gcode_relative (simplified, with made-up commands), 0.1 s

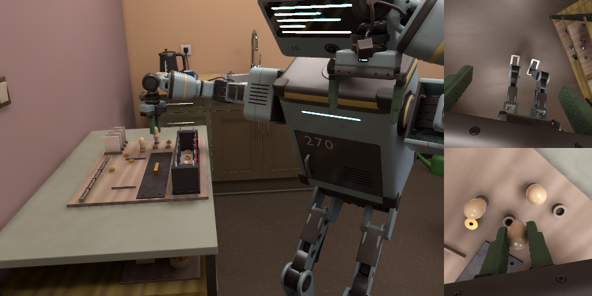R 151 -781 89, 0 0 -100, -100 -4 0, 23. L 401 161 353, 0 0 -100, 0 -100 0, 110. Base. Camera 1127 391 546, -73 -60 -34, -63 78 -3

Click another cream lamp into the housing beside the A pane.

T1 G91 G1 X4.8 Y13.5 Z13.8 A0.0 B-0.1 C1.7 S0.0
